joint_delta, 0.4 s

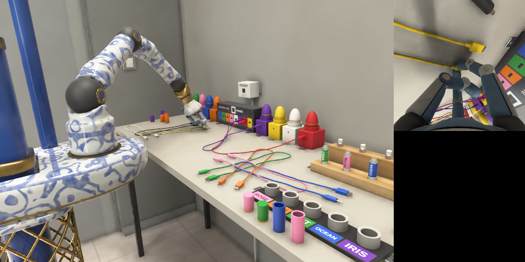R joints -45 54 -18 81 -12 33 68, 615 265 13, 40 -16 -90, 84 -35 43, 16, tips 0 29 102, 10 -1 144, -10 -1 143. Torso joints 554. Base. Camera -71 -895 360, 47 84 -26, 86 -50 -7

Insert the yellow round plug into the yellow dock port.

R501484501501500514493503t500500501i479497487m522497487 B500500500
